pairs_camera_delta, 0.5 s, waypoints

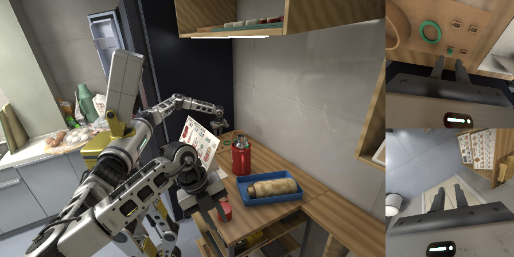R 64 237 506, 44 84 32, 88 -47 3, 25. L 185 45 1444, 4 78 62, -92 27 -28, 28. Base. Camera 1630, -12 -88 -46

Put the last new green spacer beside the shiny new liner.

R: position x=+0 y=+0 z=+0 | L: position x=+4 y=+42 z=+27 | base forward=+0 left=+0 turn_left=+0.0
